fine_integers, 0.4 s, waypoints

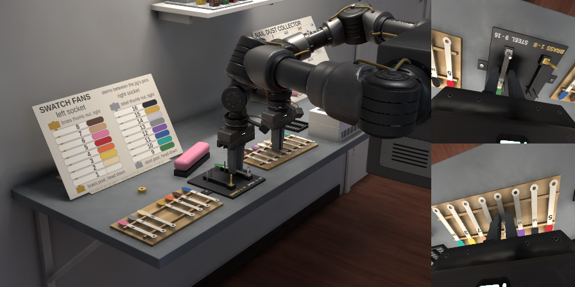R 576 -235 28, 0 0 -100, 10 99 0, 10. L 586 -28 32, 0 0 -100, 5 100 0, 21. Base. Camera -303 1290 743, 55 -75 -37, -81 -59 0
57554,-23522,2762,1627,31370,-11,985,58647,-2848,3173,827,31360,6,2088,0,0,0

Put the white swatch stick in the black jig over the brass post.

57514,-23386,3992,1626,31370,-15,0,58602,-2706,4494,853,31385,-18,2134,-6,0,2
